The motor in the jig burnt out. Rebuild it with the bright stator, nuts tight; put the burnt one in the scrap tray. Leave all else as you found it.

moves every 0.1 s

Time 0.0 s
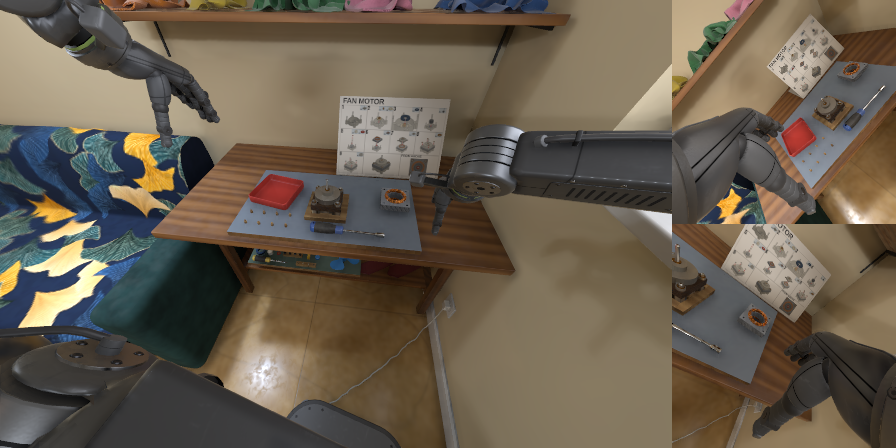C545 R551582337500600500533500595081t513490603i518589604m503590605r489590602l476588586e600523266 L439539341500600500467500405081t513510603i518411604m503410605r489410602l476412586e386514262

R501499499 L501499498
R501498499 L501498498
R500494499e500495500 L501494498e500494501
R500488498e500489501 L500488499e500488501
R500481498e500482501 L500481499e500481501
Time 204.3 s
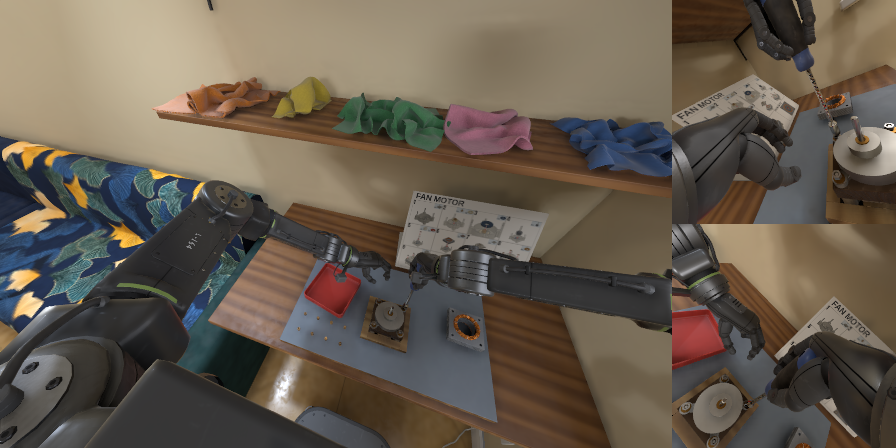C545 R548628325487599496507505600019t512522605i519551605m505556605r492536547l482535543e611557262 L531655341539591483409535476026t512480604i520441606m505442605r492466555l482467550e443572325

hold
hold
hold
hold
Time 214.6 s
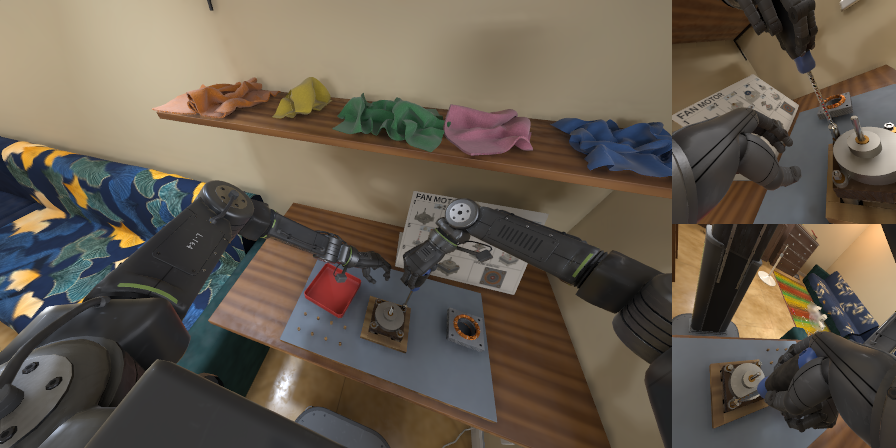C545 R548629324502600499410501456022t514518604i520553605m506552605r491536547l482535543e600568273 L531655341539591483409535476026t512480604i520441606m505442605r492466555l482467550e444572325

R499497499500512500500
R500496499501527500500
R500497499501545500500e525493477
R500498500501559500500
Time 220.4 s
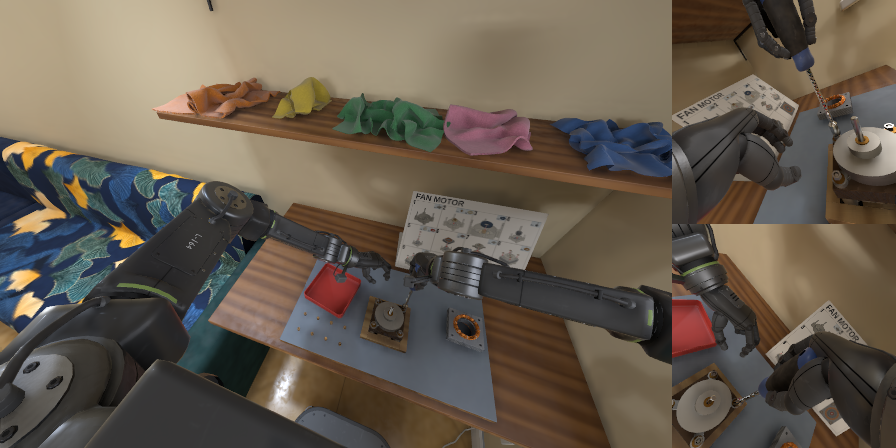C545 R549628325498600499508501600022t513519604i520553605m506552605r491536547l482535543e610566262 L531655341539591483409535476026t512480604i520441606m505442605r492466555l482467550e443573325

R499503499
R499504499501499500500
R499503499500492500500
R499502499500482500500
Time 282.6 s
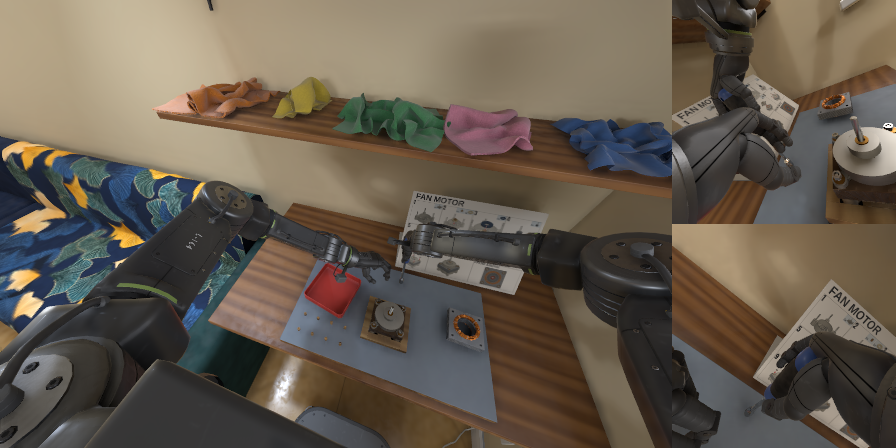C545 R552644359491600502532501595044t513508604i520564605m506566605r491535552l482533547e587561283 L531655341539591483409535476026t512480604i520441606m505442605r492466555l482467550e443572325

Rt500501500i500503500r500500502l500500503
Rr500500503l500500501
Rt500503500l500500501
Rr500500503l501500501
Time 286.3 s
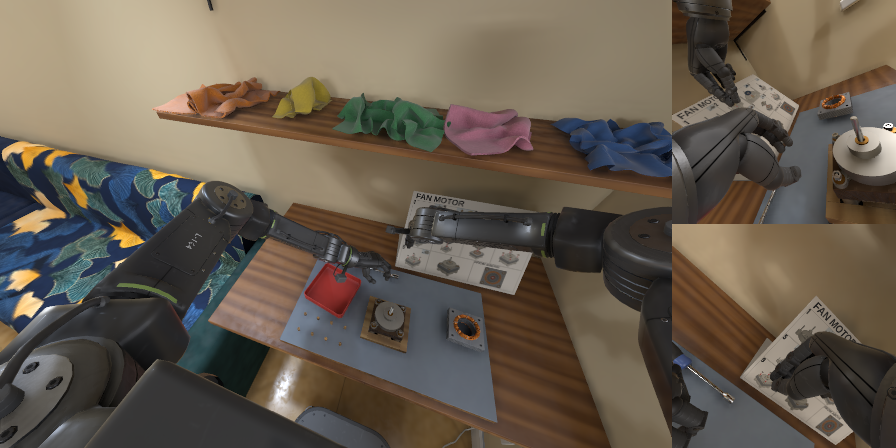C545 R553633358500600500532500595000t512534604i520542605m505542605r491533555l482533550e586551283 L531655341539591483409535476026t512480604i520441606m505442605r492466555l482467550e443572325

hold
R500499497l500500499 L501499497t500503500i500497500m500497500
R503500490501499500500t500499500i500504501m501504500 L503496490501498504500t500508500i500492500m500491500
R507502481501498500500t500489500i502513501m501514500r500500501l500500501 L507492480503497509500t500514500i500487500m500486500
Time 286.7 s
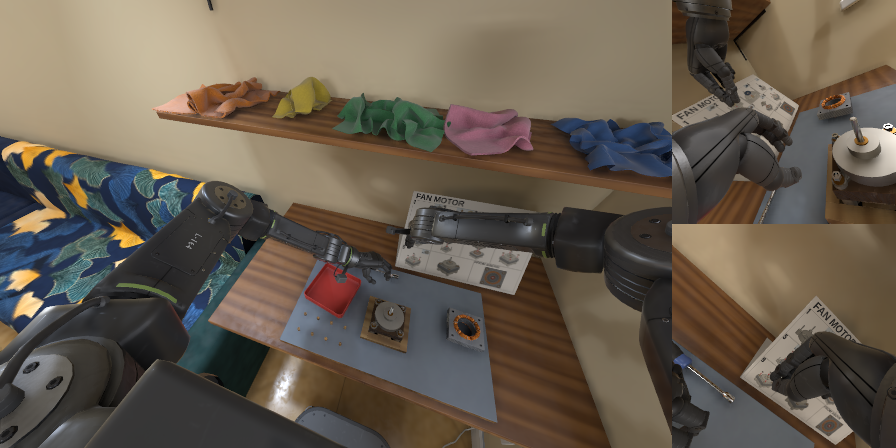C545 R553633357500600500531500595000t512534604i520542605m505542605r491533553l482533548e587551283 L532655340538591483409534476031t512482604i520439606m505439605r492466555l482467550e443572325

R514505467500497500500t500482500i502519500m500519500r500500502e528503482 L511485465506495517500i500489500
R520507454500495500500t500483500i500518499m500518500e539507473 L515479453509494523500
R525508442500494500500i499512499l500500502e545505464 L517476447510493526500
R528510434500493501500e548506457 L516476449510493526500
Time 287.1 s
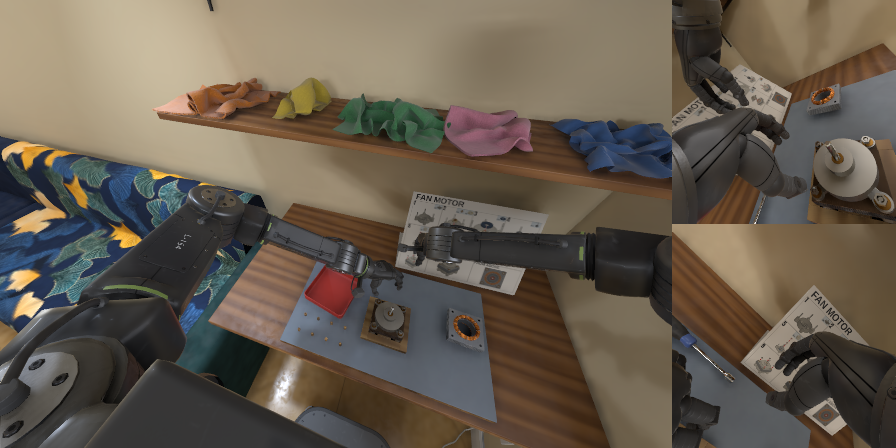C545 R558635345501600501527499596032t512517604i520561605m505562605r492533555l482533549e598553275 L535650328518598492405516472054t512494604i520428606m505427605r492466555l482467550e440574324

R530511430499493501500e550512448 L512485462508495520500
R530511430499493501500e547514443 L507494476505497513500
R527510434499493500500e543520438 L503501488
R523509440499494500500
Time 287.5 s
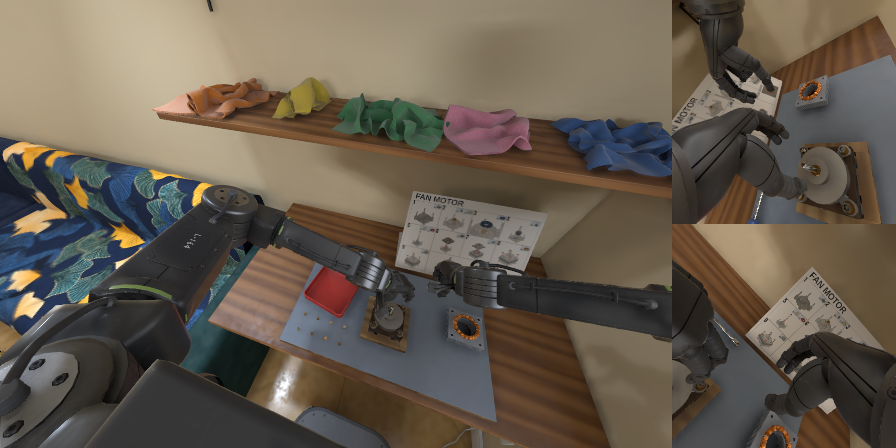C545 R568638324500600501519499598035t512516604i520563605m506563605r492533555l482533550e613556258 L538647319501600500405501468054t512494604i520428606m505427605r492466555l482467550e446574325

R518507452499495500500
R514506464
R508503479e509507477
Re504505489
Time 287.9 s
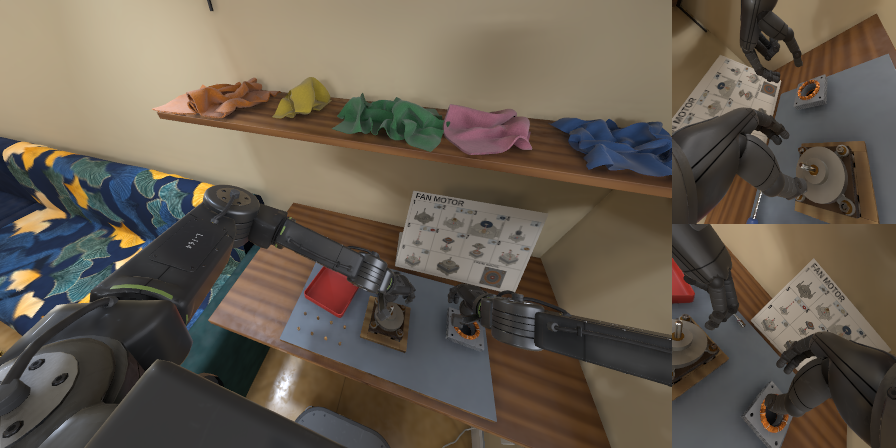C545 R573640311500600500515500599035t512515604i520563605m506563605r492533555l482533550e621559245 L538647319500600500405500468054t512494604i520428606m505427605r492466555l482467550e447574326

R500500496
hold
hold
hold
hold
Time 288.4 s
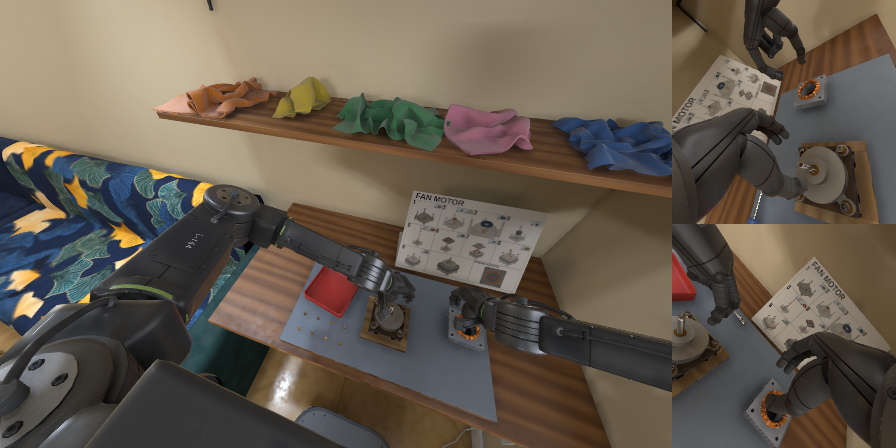C545 R574640310500600500515500599035t512515604i520563605m506563605r492533555l482533550e621560243 L538647319500600500405500468054t512494604i520428606m505427605r492466555l482467550e447574325

hold
hold
L498500499
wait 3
R502499499498504503500 L499506500e504502499
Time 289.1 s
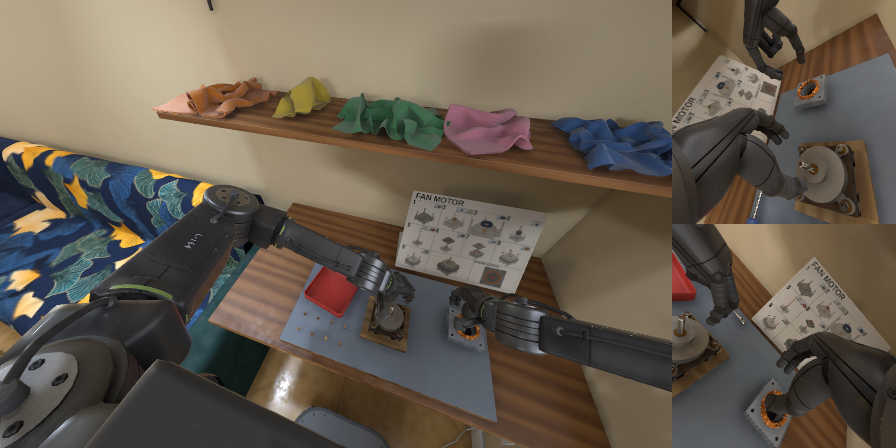C545 R574640310499600500515500599035t512515604i520563605m506563605r492533555l482533550e621560243 L538647319500600500405500468054t512494604i520428606m505427605r492466555l482467550e447574325

R504498498495510508500 L499514500e505506498
R509497496491519515500 L499525500e506514496
R512497494488527521500 L499533499e506520494
R515496492484534526500 L499535499
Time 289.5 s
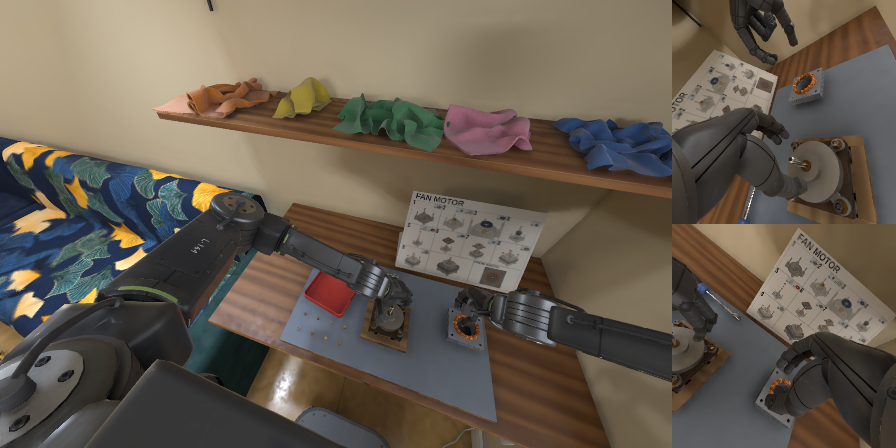C545 R576640308482598492535514593035t512515604i520563605m506563605r492533555l482533550e622559241 L538655319500600499405500468054t512494604i520428606m505427605r492466555l482467550e448578324

R517496491482538530500 L498533499
R518495491480541532500 L499527499
R519495490480542533500 L499520499
R518495489480542533500 L499512499
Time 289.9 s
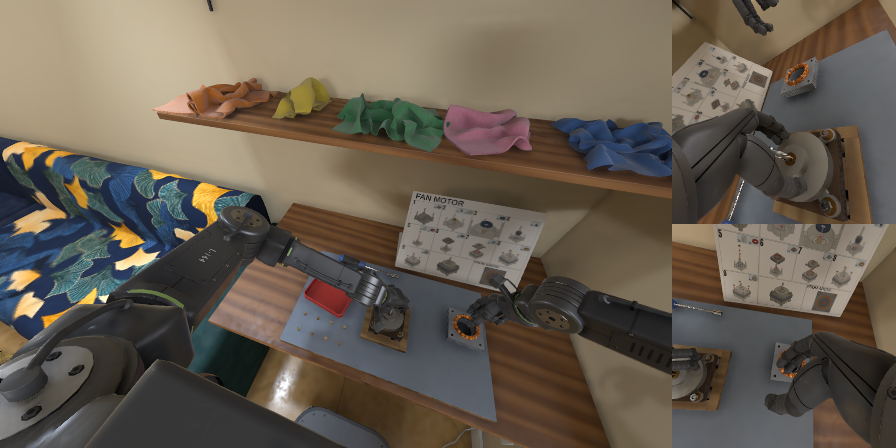C545 R581638305444582489560550563035t512515604i520563605m506563605r492533555l482533550e624558235 L538664319500600500405500468054t512494604i520428606m505427605r492466555l482467550e450584322

R518496488480542533500
R517496488480542533500
R517497487480542533500e503504481
R515497488481539531500
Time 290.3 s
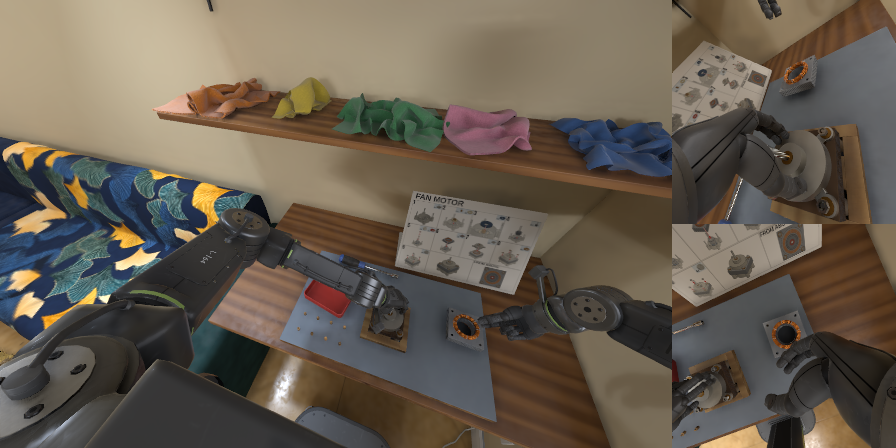C545 R586637302416555507555581519035t512516604i520563605m506563605r492533555l482533550e625560228 L538665319500600500405500468054t512494604i520428606m505427605r492466555l482467550e450585322

R513497489483535528500
R509497491487528522500
R506498493490521516500
R503498495494512509500
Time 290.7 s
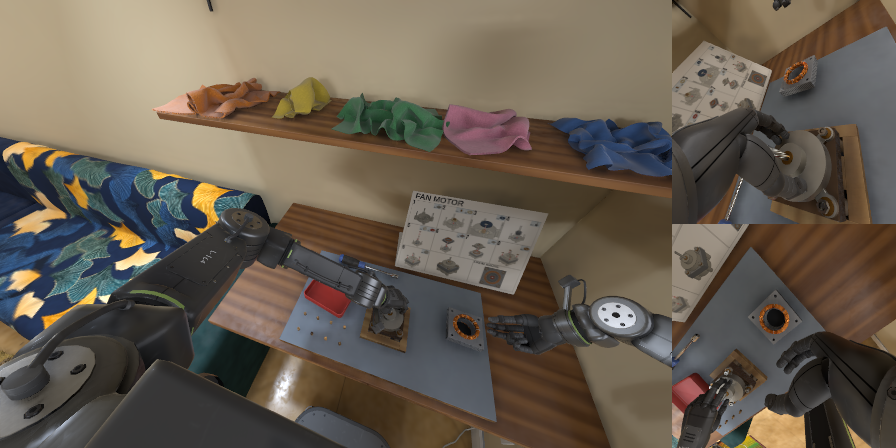C545 R589636300411536528535593492035t512515604i520563605m506563605r492533555l482533550e625561223 L538665319500600500405500468054t512494604i520428606m505427605r492466555l482467550e450585322

hold
hold
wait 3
R498499500
R497499500
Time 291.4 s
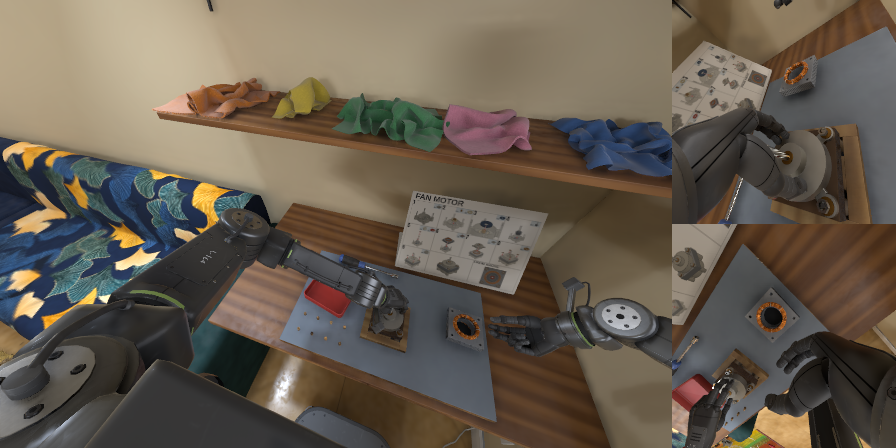C545 R590635300411534530533594489035t512515604i520563605m506563605r492533555l482533550e625561222 L538665319500600500405500468054t512494604i520428606m505427605r492466555l482467550e450585322

hold
hold
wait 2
Lt500494500i500503499m500505500
hold
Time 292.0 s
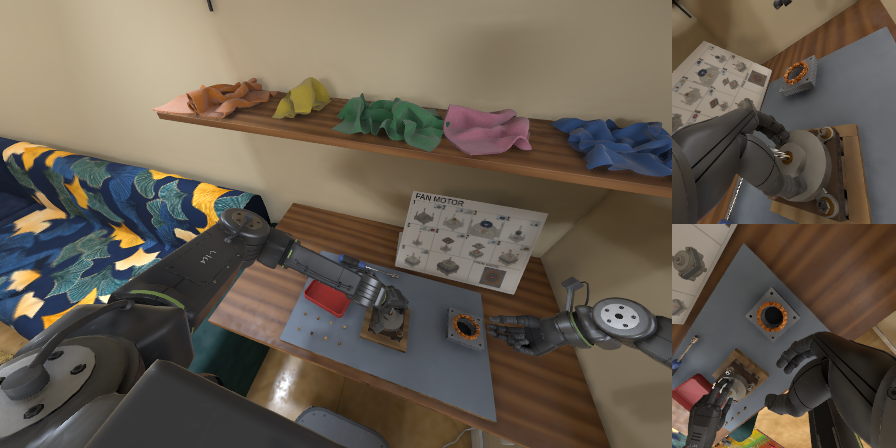C545 R590635300411534529533594489035t512515604i520563605m506563605r492533555l482533550e625561222 L538665319500600500405500468050t512492604i520429605m505429605r492466555l482467550e450585322

Lt500494500i500504500m500505500
Lt500495500i500505500m500505500
Lt500496500i500505500m500505500
Lt500496500i500505500m500505500
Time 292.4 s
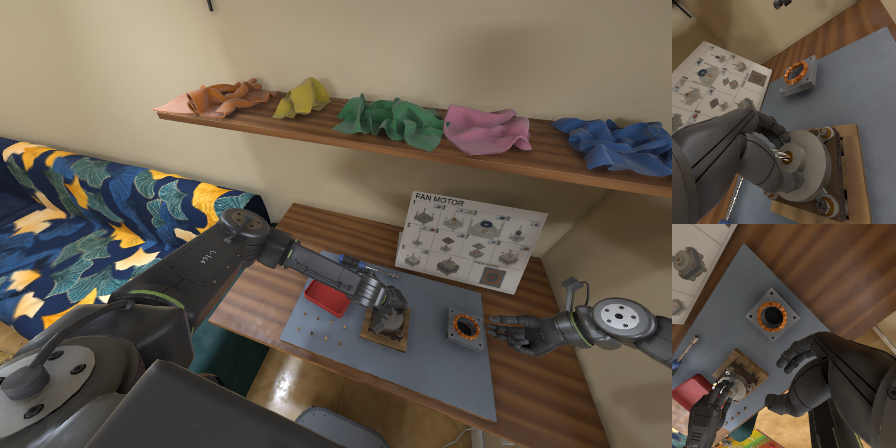C545 R590635300411534529533594489035t512515604i520563605m506563605r492533555l482533550e625561222 L538665319500600500405500468039t512486604i520435605m505436605r492466555l482467550e450585322

Lt500496500i500505500m500505500
Lt500501500i500504500m500505500
Li500505500m500505500
R499499499 Li500504500m500501500
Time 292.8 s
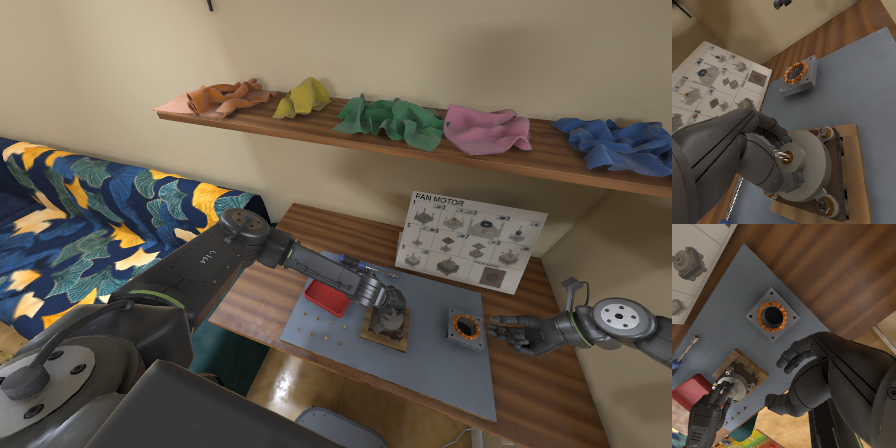C545 R590635300411534529533594489035t512516604i520563605m506563605r492533555l482533550e625561222 L538665319500600500405500468034t512487604i520440605m505440605r492466555l482467550e450585322

Li500504500m500499500
Li500504500
Lt501496500i500501500m500502499
Lt501488498i499504499m500507498r500500498l500500498
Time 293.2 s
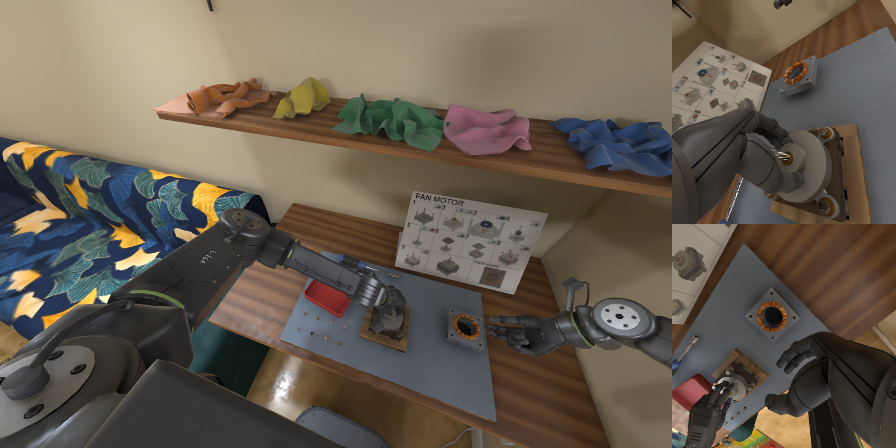C545 R590635300411534529533594489035t512515604i520563605m506563605r492533555l482533550e625561222 L538665319500600500405500468033t512487604i520442605m505440605r492466555l482467550e450585322

Lt502484497i499506498m500509497l501500498
Li499507498m500507498r500500497
Lt501485497i499508498m500508498l501500498
Lt501484497i499509498r500500498
Lr500500498l500500498
Lr500500498l500500498
Lt502483497r500500498
